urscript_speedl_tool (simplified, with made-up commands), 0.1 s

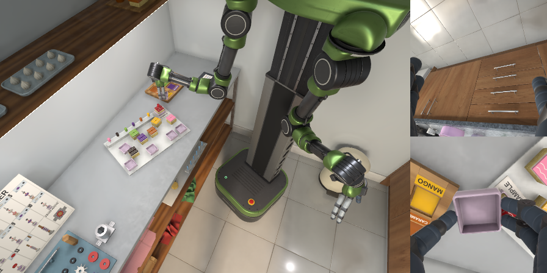R -288 992 1058, 0 100 -1, 9 -1 -100, 50, tips 0 -34 145, 12 34 146, -12 34 146. L 532 905 300, 8 90 -42, 84 16 52, 126, tips 0 75 145, 12 -74 147, -12 -74 147. Base. Camera 1119, -2 81 59, 100 3 0

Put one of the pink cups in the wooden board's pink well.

right: speedl(in_tool([-0.013, -0.240, -0.001, -0.01, -0.01, 0.55]), a=5)
right: rq_move(182)
right: set_thumb([0.000, 0.000, 0.000])
right: set_index([0.000, 0.000, 0.000])
right: set_middle([0.000, 0.000, 0.000])
left: speedl(in_tool([0.000, 0.000, 0.000, 0.00, 0.00, 0.00]), a=5)
left: rq_move(0)
left: set_thumb([0.000, 0.000, 0.000])
left: set_index([0.000, 0.000, 0.000])
left: set_middle([0.000, 0.000, 0.000])
set_base([0.000, 0.000, 0.00])
